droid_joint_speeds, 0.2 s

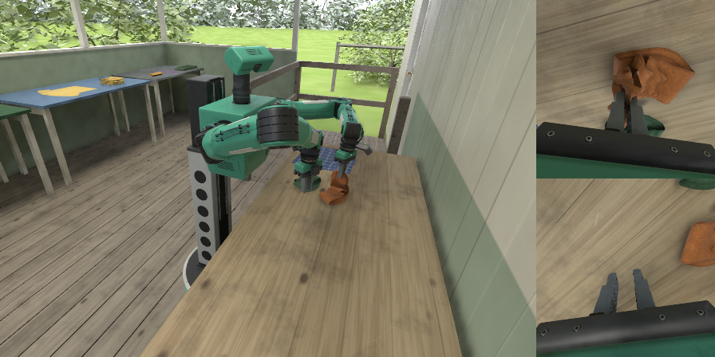R joints 120 29 -115 132 -76 65 -60, 388 -84 911, 0 2 -100, 44 90 2, 22. L joints 91 43 -90 118 95 -87 56, 481 142 889, -6 -7 -100, -33 -94 9, 5. Torso joints 534. Base. Camera 645 -1092 1493, -34 81 -47, 91 40 3

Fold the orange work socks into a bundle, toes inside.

[0.04, 0.10, -0.04, 0.09, 0.02, 0.04, -0.04, 0.80, 0.05, -0.54, -0.15, 0.03, -0.28, -0.18, 0.37, 1.00, 0.000, 0.000, 0.000, 0.00]
